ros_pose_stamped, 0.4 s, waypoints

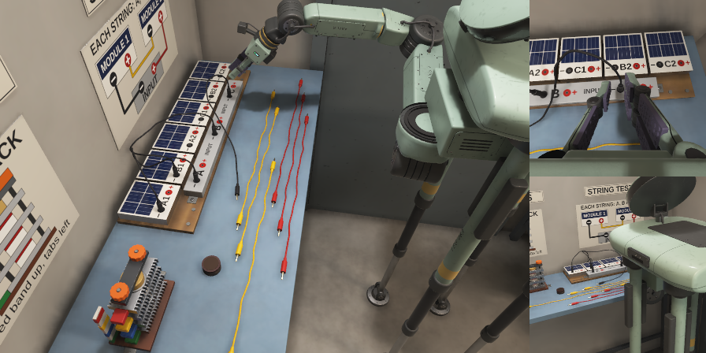R 713 -330 138, 65 -8 -76, -13 -99 0, 20. Camera 499 699 806, 8 -67 -74, -99 -12 -1
pose: {position: {x: 0.7131, y: -0.3298, z: 0.1376}, orientation: {x: 0.935, y: -0.062, z: 0.348, w: 0.021}}
gripper: {position: 0.0202}

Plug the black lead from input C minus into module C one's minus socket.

pose: {position: {x: 0.6856, y: -0.2299, z: 0.1881}, orientation: {x: 0.943, y: -0.214, z: 0.248, w: 0.056}}
